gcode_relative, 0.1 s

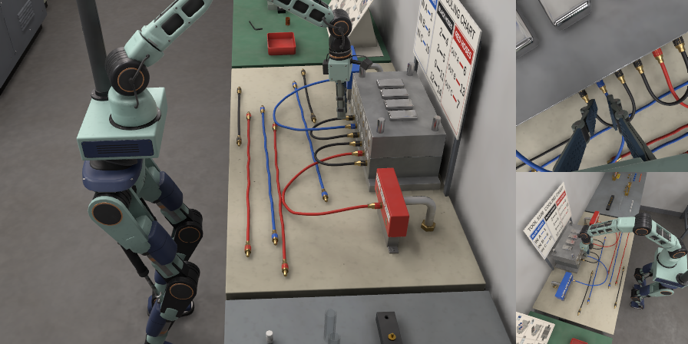R 647 86 108, 8 -3 -100, -24 -97 1, 24. Base. Camera 384 -1483 1095, 0 79 -61, 100 -2 -3

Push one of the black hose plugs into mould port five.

G91 G1 X-6.4 Y12.5 Z2.8 A0.1 B-0.1 C-7.8 S23.5
